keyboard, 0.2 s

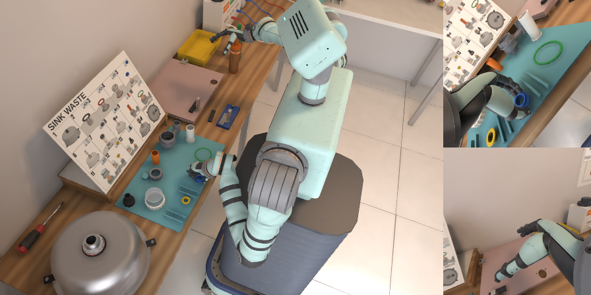R 36 782 1153, -72 57 -39, -48 0 88, 81, tips 13 -10 103, 18 89 104, 3 90 105. L -17 1058 713, 0 100 0, 85 0 -52, 31, tips 13 -17 105, 20 -61 105, 5 -60 105. Base. Camera 1839, 5 77 63, 100 -6 0

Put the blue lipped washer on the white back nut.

L> r16 x15
